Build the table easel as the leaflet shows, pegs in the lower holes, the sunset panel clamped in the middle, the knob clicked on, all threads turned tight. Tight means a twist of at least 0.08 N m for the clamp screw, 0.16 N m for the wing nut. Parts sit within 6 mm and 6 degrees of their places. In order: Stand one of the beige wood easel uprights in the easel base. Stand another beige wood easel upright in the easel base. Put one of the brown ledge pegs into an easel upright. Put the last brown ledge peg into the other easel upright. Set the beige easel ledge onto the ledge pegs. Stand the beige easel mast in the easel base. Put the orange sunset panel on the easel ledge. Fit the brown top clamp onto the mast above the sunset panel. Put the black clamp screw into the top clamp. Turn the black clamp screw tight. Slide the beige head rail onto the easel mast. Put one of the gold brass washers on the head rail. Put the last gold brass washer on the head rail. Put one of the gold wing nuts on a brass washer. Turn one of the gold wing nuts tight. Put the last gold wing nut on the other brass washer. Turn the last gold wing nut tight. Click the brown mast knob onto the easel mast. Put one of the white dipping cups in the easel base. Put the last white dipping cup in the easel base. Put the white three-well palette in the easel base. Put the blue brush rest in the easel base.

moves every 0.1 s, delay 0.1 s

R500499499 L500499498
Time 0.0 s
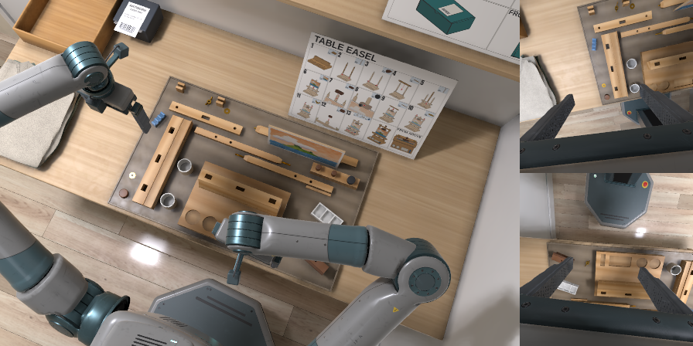C574 R493799284500600500410500543128e576737267 L415781365500600500590500457128e346713314

hold
L499499498
R501500498 L497498499
L495497499501499500500
L492497498501498500500
L488497498e494500494
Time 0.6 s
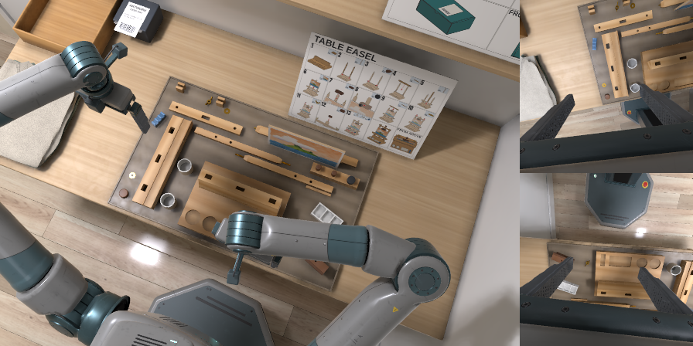C574 R493799284500600500410500543128e576737267 L414781365500600500590500457128e345714314

L485497497501498500500e492500493
L482497497501497500500e490500491
L480496496501497500500e488501490
L477497496500496500500e486502489
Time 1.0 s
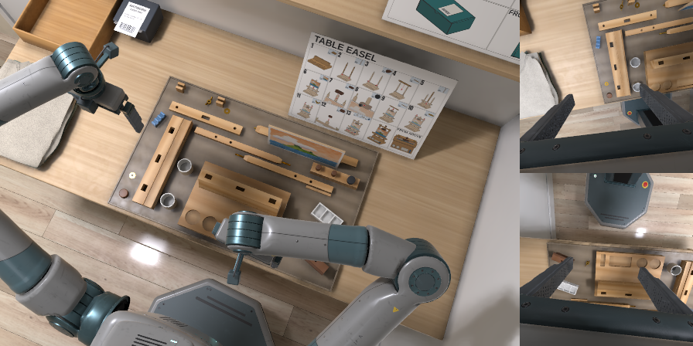C574 R494799284500600500410500543128e576737267 L410781364500600501591500459128e342714311

L474497495500496500500e484503488
L472498495500496500500e483504487
R500499499 L471498494500496499500e481505485
L469499493500495499500e479507484
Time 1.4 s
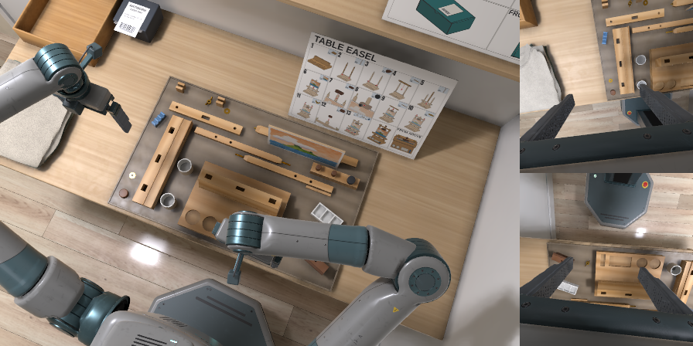C574 R494799284500600500410500543128e576737267 L402780363501600501593500463128e336715307

L468500491500495499500e478508483
L467502490500495499500e477510483
L467504489500495499500e476512482
L467505488499495498500e476514482
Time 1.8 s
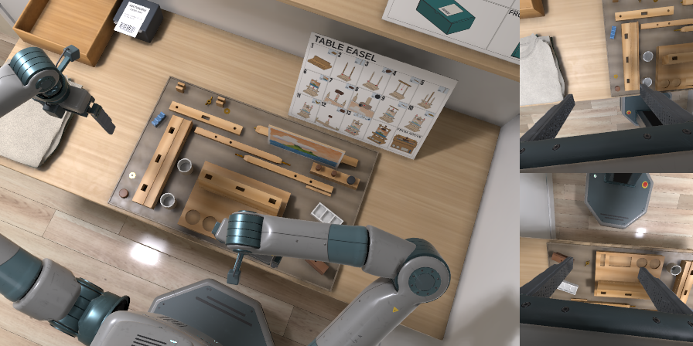C574 R493799285500600500410500543128e576737267 L391780361502600502595498468128e329718301

L468507486499495498500e475516482
L469509485498496497500e475518482
L470512485498496497500e475520483
L472514484498497497500e476523484
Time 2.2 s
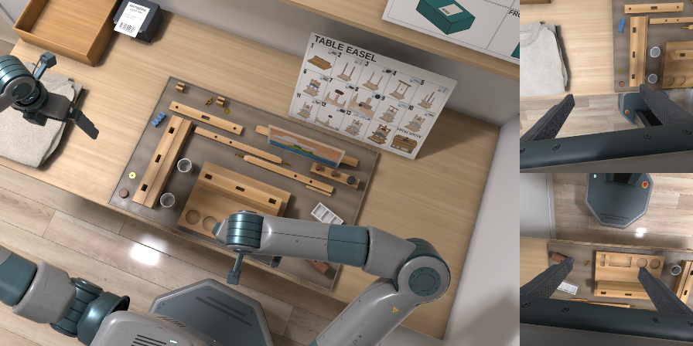C574 R493799285500600500410500543128e576737267 L381783357505600501596495474128e320723294

L474516483497498496500e476526485
L477519483497498496500e477528486
L480520483497499496500e478530488
L483522483497500496500e480531490
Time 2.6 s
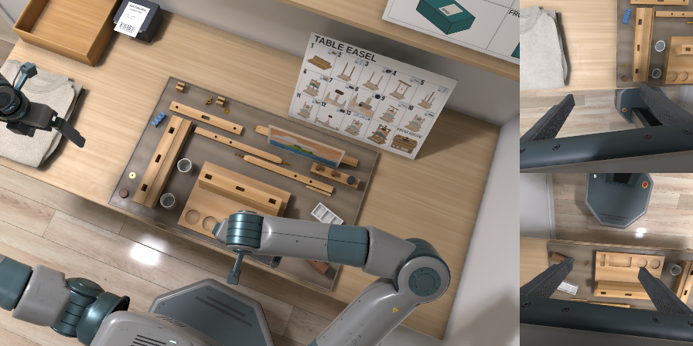C574 R493799284500600500410500543128e576737267 L371789352511599498597489477128e310734287

L487523482496501495500e481533493
L491525483496501495500e482535495
L495526483496502495500e484537498
L499527484496504495500e487537501
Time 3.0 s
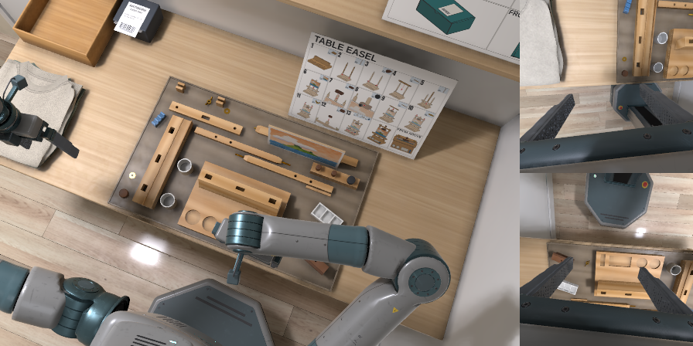C574 R493799285500600500410500543128e576737267 L367796348516599495596483477128e305743285

L503526484496505495500e489538504
L507526485496506495500e491539507
L511525486496507495500e494539511
L514524486496508496500e496539514
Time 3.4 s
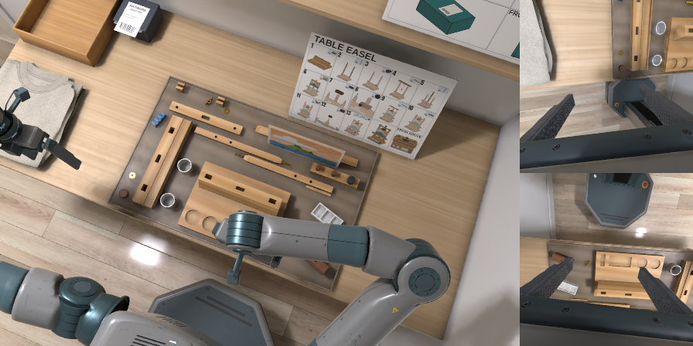C574 R493799285500600500410500543128e576737267 L367805343522597490594476474128e300754285

L517523487497509496500e499538517
L520521488497510496500e501537519
L523520489498511497500e504534522
L524518490498512498500e506533525
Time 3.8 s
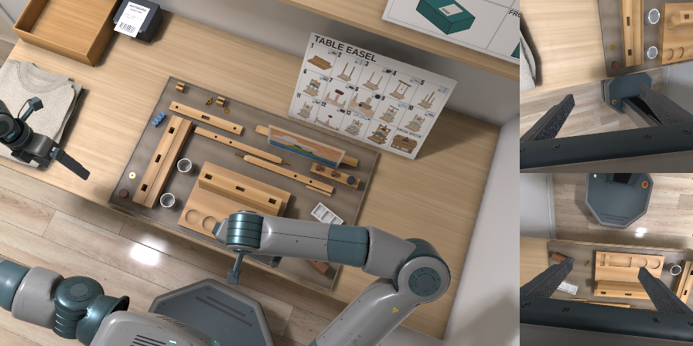C574 R493799285500600500410500543128e576737267 L372813339525595484589471466128e299766289

L525515490499513498500e508527525
L526513490499513499500e510524527
L526511491500513499500e512520527
L526509491501513500500e514518528
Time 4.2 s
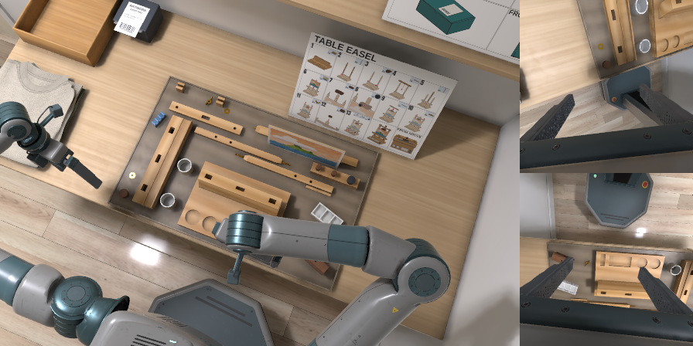C574 R493799285500600500410500543128e576737267 L380818337525594479583468455128e301775296

L525507492501514501500e515516528
Re500500501 L524505492501514502500e517511529
L523504493502514502500e519508529
Re500501500 L522502493503514503500e519502528
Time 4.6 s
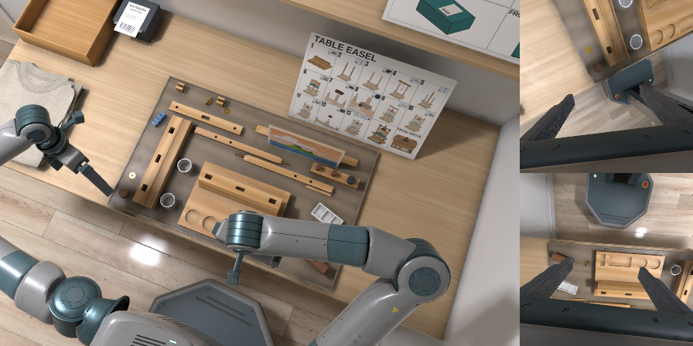C574 R493799285500600500410500543128e576737267 L388821334521595476576469443128e306780305

L522500493503515504500e520499528
L519499494504514504500e520496526
L517498495504513505500e520493525
L514497495504512505500e519491523
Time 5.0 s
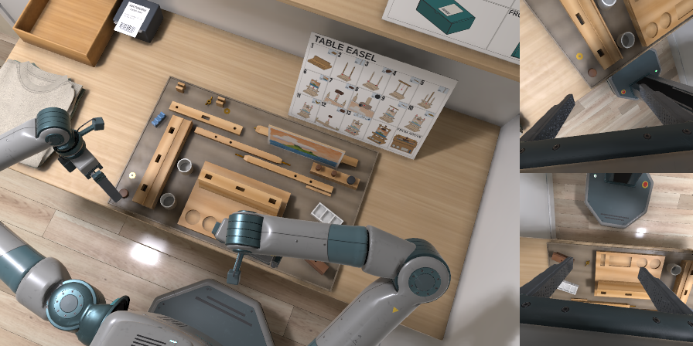C574 R493799285500600500410500543128e576737266 L394822333514596476567473431128e312780314

L513496496504512506500e519487522
L511495496505511506500e518486520
L509494497505511506500e518483518
L507493498505510506500e517483516
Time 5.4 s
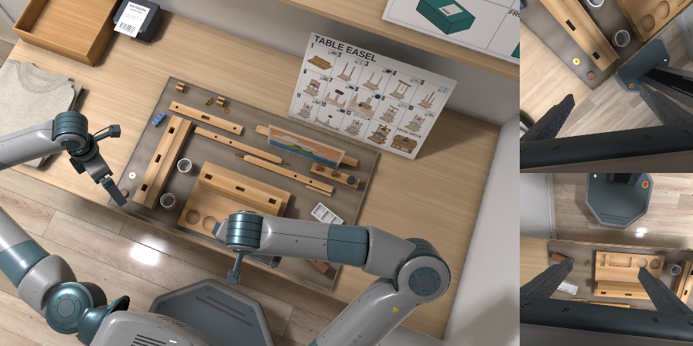C574 R493799285500600500410500543128e576737267 L399821332505598480558481421128e317777321

L506493498505509507500e517483516
L504493498505508507500e517482514
L504493499505508507500e515483513
L502493499505507506500e513481509
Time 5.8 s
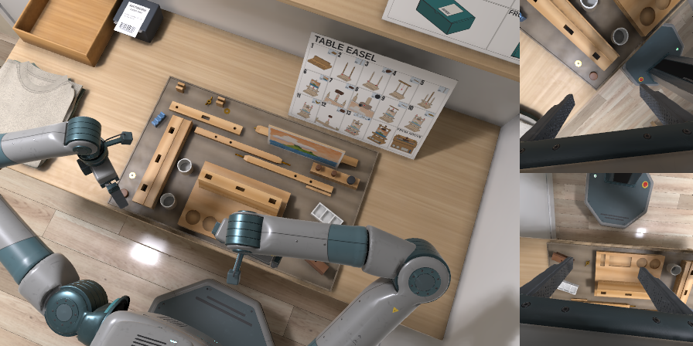C574 R493799285500600500410500543128e576737267 L401820331496599485551489415128e323771326

L501492499505507506500e512482508
L500492499505506506500e511483507
L500492500504505506500e510482506
L500493500504505505500e510484505
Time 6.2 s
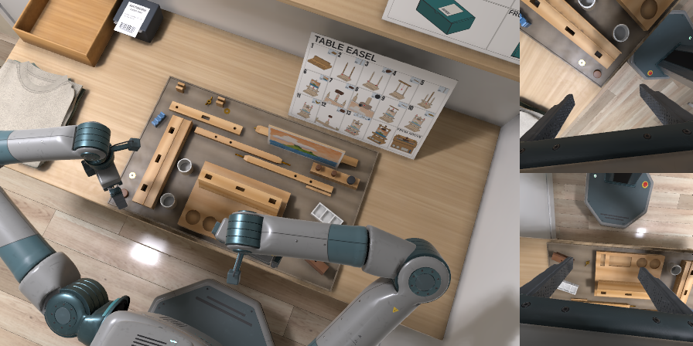C574 R493799285500600500410500543128e576737267 L401818332488599491544497410128e326766328

L499493500504504505500e509484504
L499494499504504505500e508487504
L499494499503503504500e507488503
L499495500502503503500e506490502
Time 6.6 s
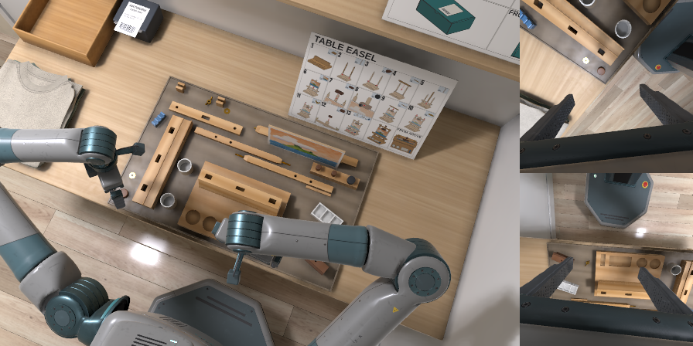C574 R493799285500600500410500543128e576737267 L401816332482598496540504408128e329760329

L499495500502502503500e506491502
L499496499e504493501
L499496499502501502500
hold
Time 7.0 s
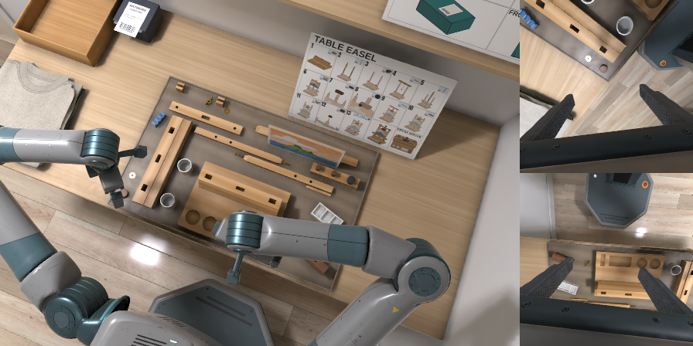C574 R493799285500600500410500543128e576737267 L400814332479598499537507407128e331757330

hold
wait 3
L501499498
L501498497
hold
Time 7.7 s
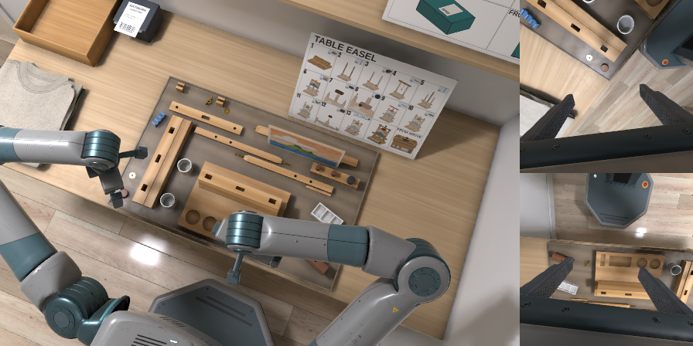C574 R493799285500600500410500543128e576737267 L400814332478598500537508407128e331757330

hold
hold
R508500502 L507502501500502501500
R516501507 L514507504501504502500
R533503515 L528514512501508504500
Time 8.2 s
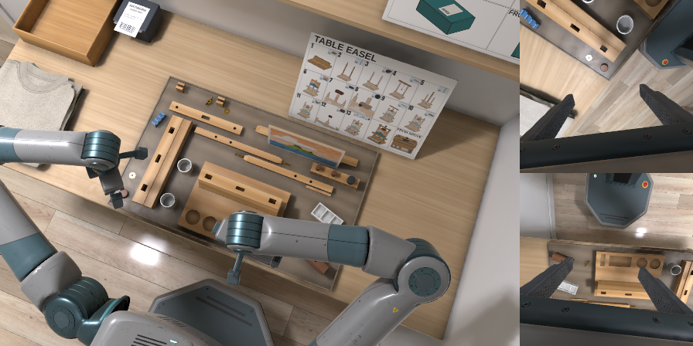C574 R494799285500600500410500543128e576737266 L400814332478597500536508407128e331756330

R547506523 L540520521501512505500
R561507530 L550524532500517506500e561495536
R569508534 L555525541500521506460e567500536
R573508536 L556525548498523506460e566504533
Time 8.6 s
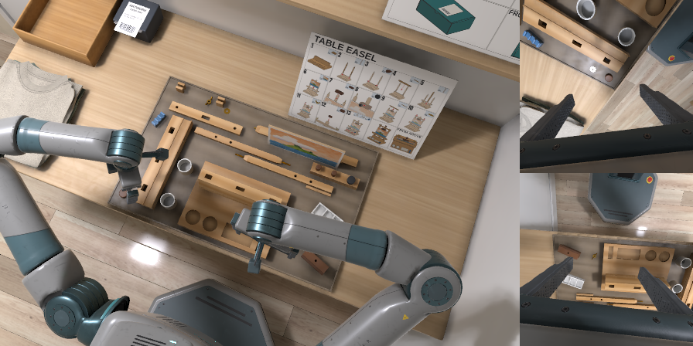C574 R506801291500600500410500543128e585744261 L411819338473596503525510404128e345754339

R574508536 L556524552497524505460e565507529
R574509537 L556524553496524504460e565510525
R575509537 L557525552496524504461e565513522
R575509537 L559527549497522504500e567515519
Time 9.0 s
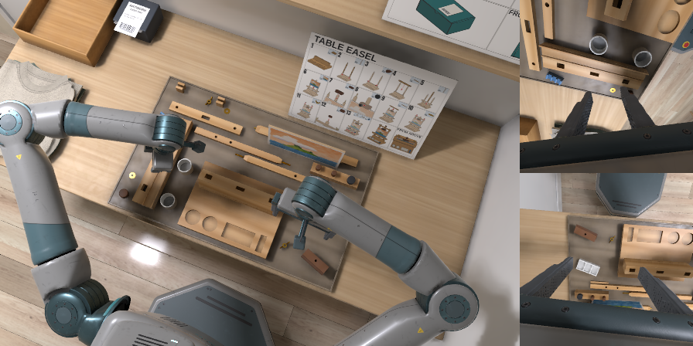C574 R529803304499600499410500543128e595754252 L429828354468594507499507400048e366756349

R575508537 L561529545497520504500e569518516
R571507536 L563532539498517504500e571518512
R565507533 L563534533499515503500
R551505526 L561535527500512503500
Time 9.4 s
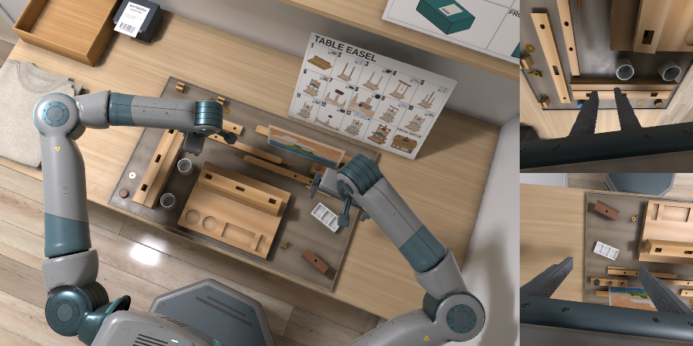C574 R553806316499600499410499543128e599759248 L448837369465593510477501403031e388761355

R537503518 L557533521501510503500
R521501510 L545527515501507502500
L533519509501505501500
L518511505
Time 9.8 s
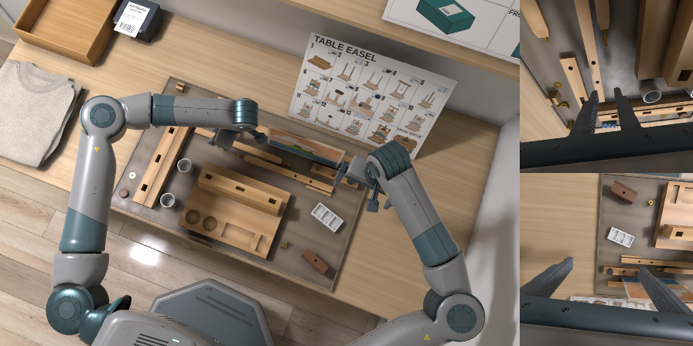C574 R567808323499600499410500543128e600762247 L466848377462592513466499406031e409768356

L508505502501502500500
hold
hold
hold
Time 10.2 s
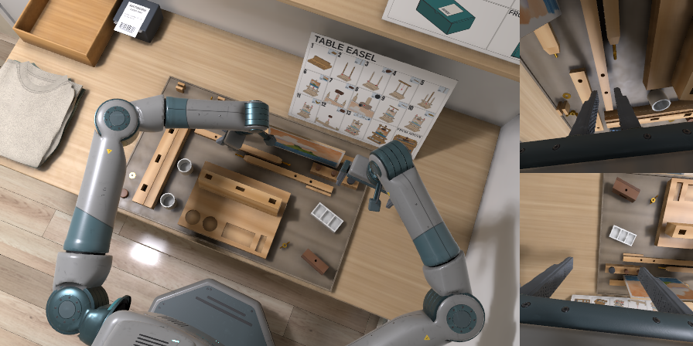C574 R568808323500600500410500543128e600762247 L471851378462591515463499407031e415770355

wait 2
R498497499 L498499500
hold
L498499500
R498499499
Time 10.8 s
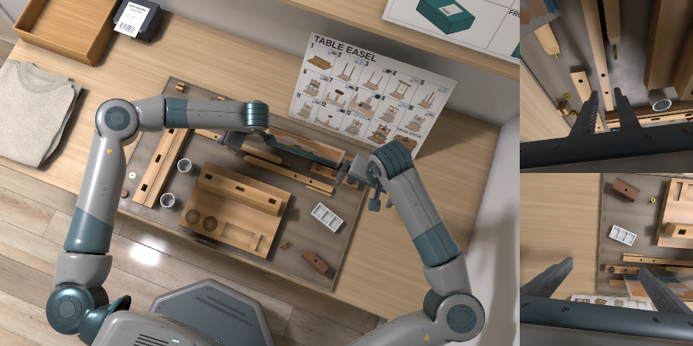C574 R568808323500600500410500543128e600762247 L471851379462591515463500407031e415770355

hold
hold
L497502500
L495506501
L493513502
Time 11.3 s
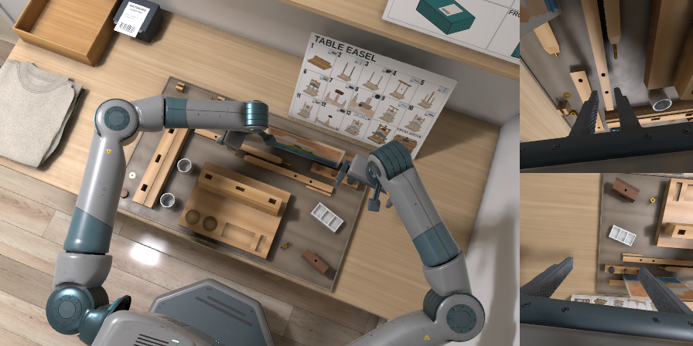C574 R568808323500600500410500543128e600762247 L471851379462591515463500407031e414770355

L491518503
L490521503
L491519503
L493514502e499508501
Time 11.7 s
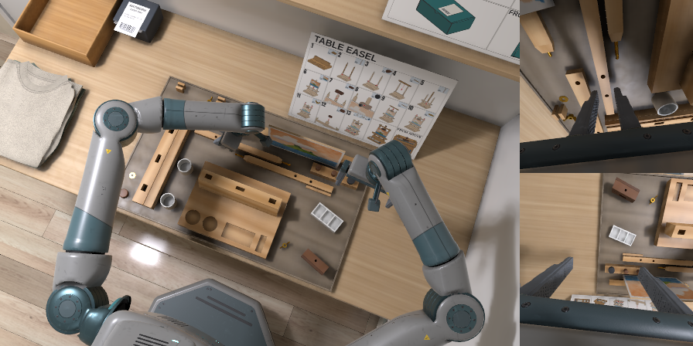C574 R568808323500600500410500543128e599762247 L468858380462591515463500407031e412774356

L495509501e499503500
hold
R499499499 L498502499
hold
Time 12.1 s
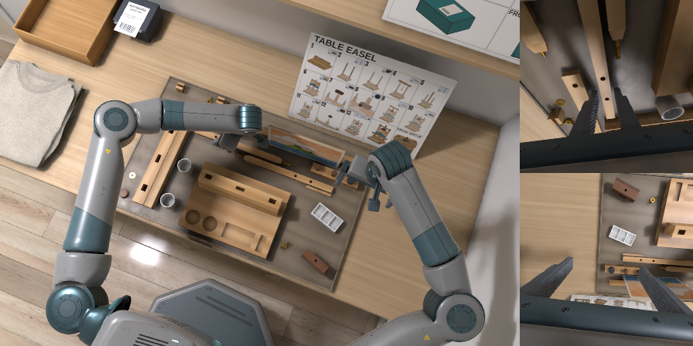C574 R568808323500600500410500543128e600762247 L467860381462591515463500407031e412774356

L499500499500500500469
hold
hold
hold
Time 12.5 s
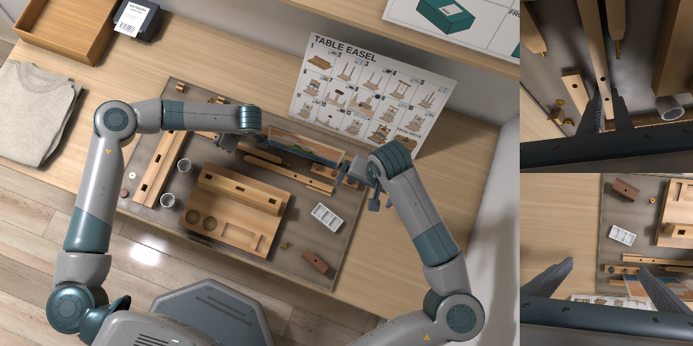C574 R568808323500600500410500543128e599762247 L467860380462591515463500407019e412774356

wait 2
L499495499
L499489499501499499500
L501478495503498498500
L504467490506495495500
L509457480512491491500
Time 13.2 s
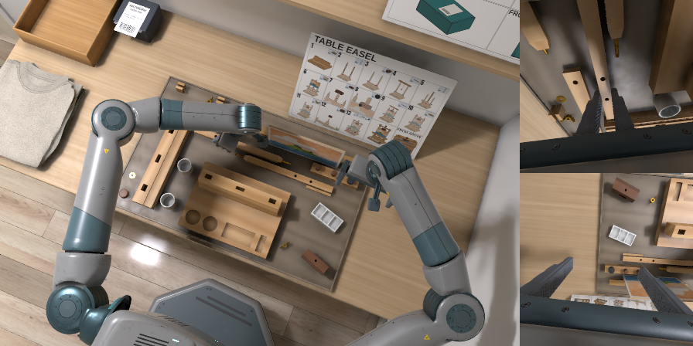C574 R568808324500600500410500543128e599762247 L467857380463591516464502407019e411773356

L514451471517486486500
L519449461521480481500
L524449456523476476500e495466494
L527451454523474473500e502468493
